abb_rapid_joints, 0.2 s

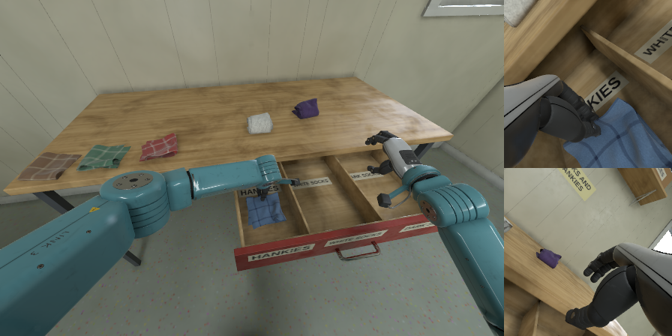R joints 17 38 3 121 14 -40 26, 609 -348 882, 71 0 -70, 70 0 71, 59, tips 15 10 124, 21 84 125, 4 84 125. L joints 84 -3 -93 59 44 -72 83, 609 -39 688, -14 -3 -99, -98 -17 14, 0, tips 14 -37 125, 21 -50 126, 6 -52 126. Torso joints 174. Base. Head 0 45. Camera 210 0 1228, 71 0 -71, 0 -100 0
T_ROB_R: MoveAbsJ [16.7,37.5,3.2,121.4,14.1,-39.8,25.7], vmax, fine, tool0;
T_ROB_R: g_MoveTo 59.4;
T_ROB_R: Set_thumb [14.8,9.7,124.4];
T_ROB_R: Set_index [21.3,84.3,125.4];
T_ROB_R: Set_middle [3.9,83.9,125.0];
T_ROB_L: MoveAbsJ [84.2,-2.9,-93.4,59.4,43.8,-71.7,82.6], vmax, fine, tool0;
T_ROB_L: g_MoveTo 0.0;
T_ROB_L: Set_thumb [13.6,-36.9,125.2];
T_ROB_L: Set_index [21.2,-50.4,125.7];
T_ROB_L: Set_middle [5.9,-52.1,125.9];
Set_torso [173.6];
Set_base [0.0,0.0,0.0];
Set_head [-0.1,44.9];

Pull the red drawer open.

T_ROB_R: g_MoveTo 59.9;
T_ROB_R: Set_thumb [14.9,9.4,124.3];
T_ROB_R: Set_index [21.3,84.5,125.4];
T_ROB_R: Set_middle [4.0,84.9,125.0];
T_ROB_L: MoveAbsJ [84.2,-3.1,-93.6,59.3,43.2,-71.7,82.9], vmax, fine, tool0;
T_ROB_L: Set_thumb [15.5,-40.9,123.8];
T_ROB_L: Set_index [21.3,-54.0,125.2];
T_ROB_L: Set_middle [3.7,-54.6,124.8];
Set_base [-0.1,-0.1,0.0];
